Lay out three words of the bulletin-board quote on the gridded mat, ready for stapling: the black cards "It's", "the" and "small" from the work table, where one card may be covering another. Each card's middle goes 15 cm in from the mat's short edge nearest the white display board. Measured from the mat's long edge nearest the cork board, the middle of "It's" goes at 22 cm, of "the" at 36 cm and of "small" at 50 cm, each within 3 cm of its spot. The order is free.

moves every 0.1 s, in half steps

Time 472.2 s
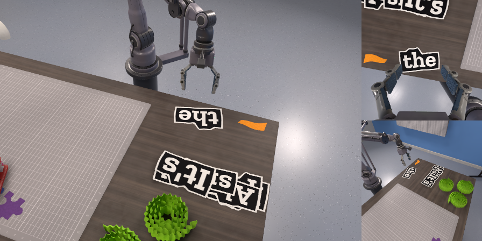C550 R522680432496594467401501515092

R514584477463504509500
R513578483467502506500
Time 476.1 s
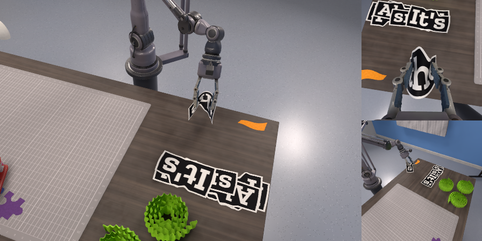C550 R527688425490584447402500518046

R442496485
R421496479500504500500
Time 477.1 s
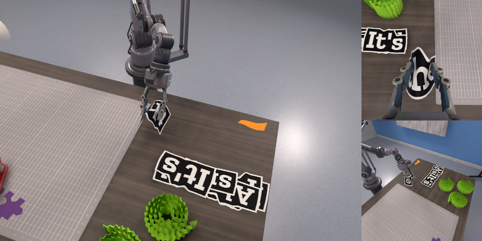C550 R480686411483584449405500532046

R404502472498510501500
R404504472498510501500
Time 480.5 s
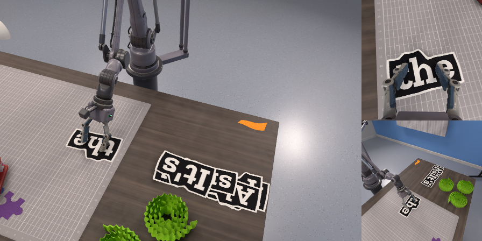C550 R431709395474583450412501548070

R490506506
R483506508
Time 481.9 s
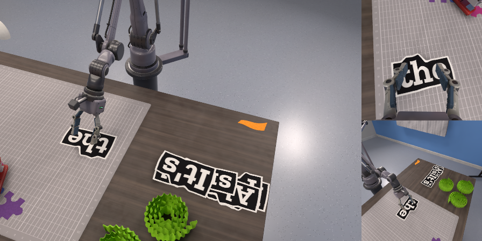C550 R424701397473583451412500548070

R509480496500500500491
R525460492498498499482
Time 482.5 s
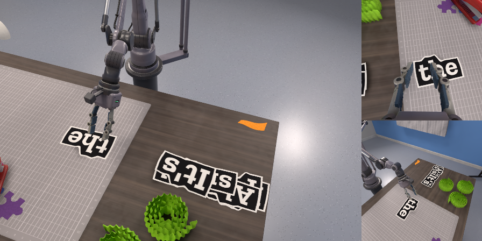C550 R440689392474583450411500546043

R600478467498496499500
R602484467498496499491
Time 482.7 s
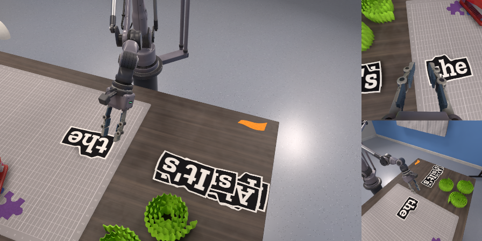C550 R454686388475582449411500545031

R601488469498496499500
R604492468498494499492
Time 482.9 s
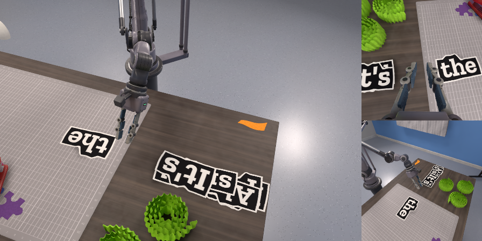C550 R465685385475582448410500543021

R604496468498494499500
R602500467498496499500
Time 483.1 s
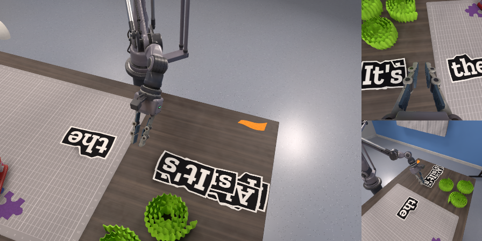C550 R477685381476582447409500542016

R602504467498496499500
R602508467498494499500
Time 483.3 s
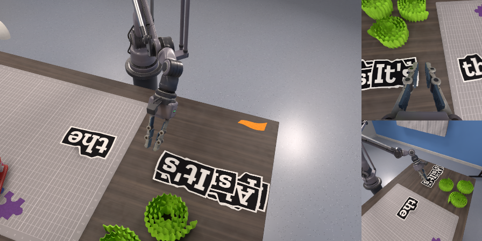C550 R488685378477581447409500540016

R601512469
R601514469500496500500
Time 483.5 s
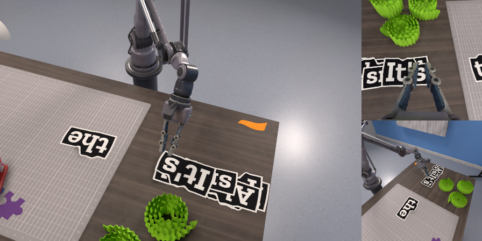C550 R499687375477581446408500539016

R601518469500494500500
R601524469498494499500
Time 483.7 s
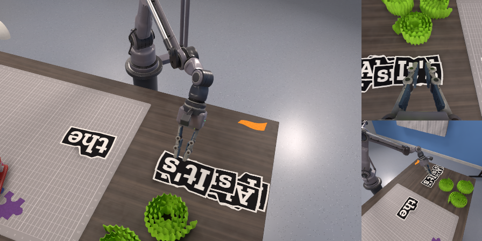C550 R510689371478581445407500537016

R597530470
R595538469498498499500
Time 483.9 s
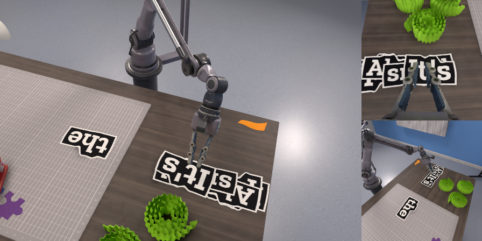C550 R521692368478581445407500537016

R584546473
R570550479500498500500
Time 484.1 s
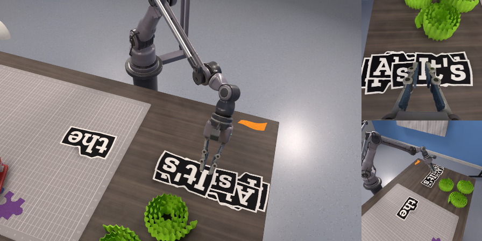C550 R530698365479580444407500536016

R547542486
R525532490
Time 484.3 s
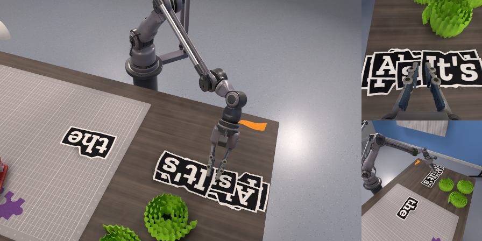C550 R534702364479580444407500536016

R511518497
hold
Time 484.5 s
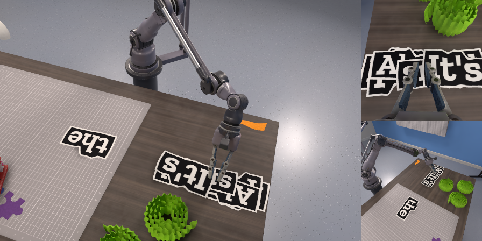C550 R535704364479580444407500536016

hold
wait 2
R498502499
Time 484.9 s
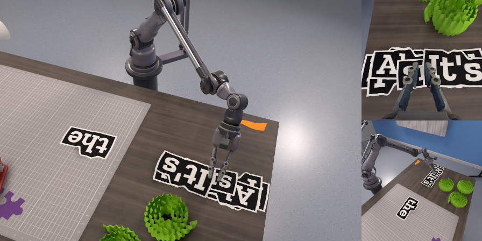C550 R535704364479580444407500536016

R498514499501500502500
R498526499503502505500
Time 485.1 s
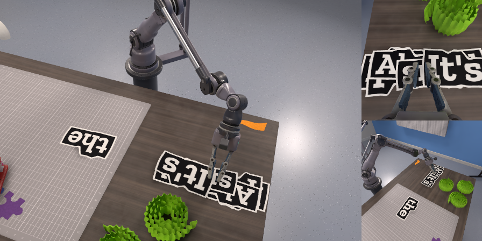C550 R535705364479580445407500536016

R499528498501502504500
R499526496
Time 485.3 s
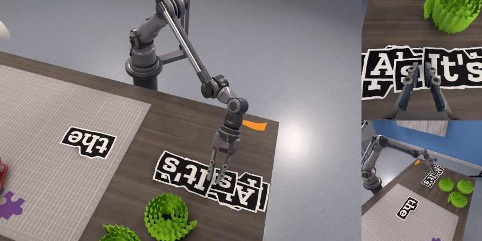C550 R535708364477580445407498536016

R497518495
R497514495
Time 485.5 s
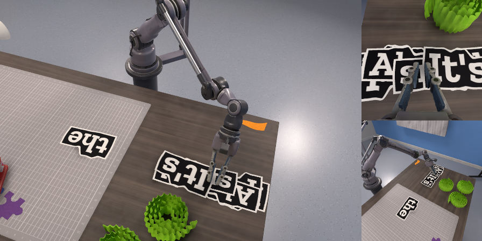C550 R535709363477580445407498536016

R497512497
hold
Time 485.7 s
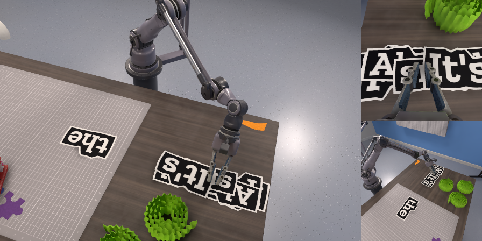C550 R535709363477580444407498536016

R496510499
hold
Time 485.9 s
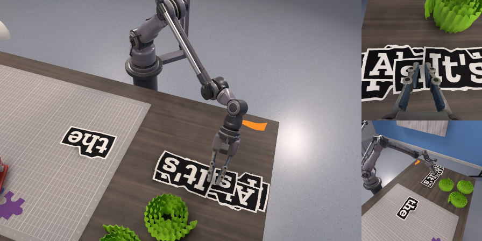C550 R535709363477580444407498536016

hold
R494510500502502501516
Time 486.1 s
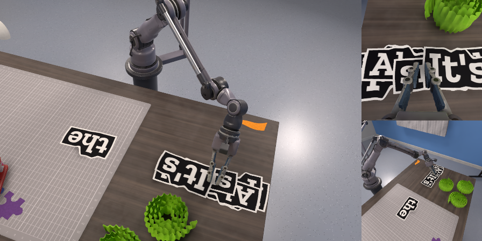C550 R535709363477580444407498536016

R489510501
R485510502502500499530
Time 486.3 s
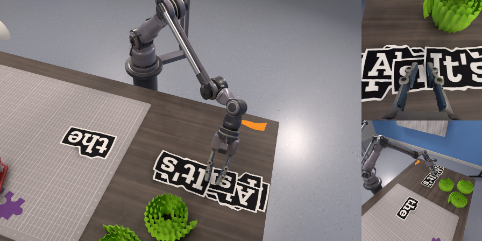C550 R534709364477580445407499537032

R482510506
R480508507500500500521
